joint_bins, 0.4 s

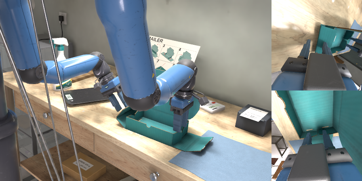R joints -11 17 77 0 -93 -86, 533 -131 60, 2 -1 -100, 99 12 2, 40. L joints 6 5 85 33 -81 0, 508 143 56, 21 -52 -83, 10 -83 55, 43. Torso joints 772. Base. Camera -356 -647 597, 71 60 -37, 66 -75 5

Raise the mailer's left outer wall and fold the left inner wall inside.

128 128 128 128 128 128 109 104 119 137 128 164 149 136 128 128 128 128
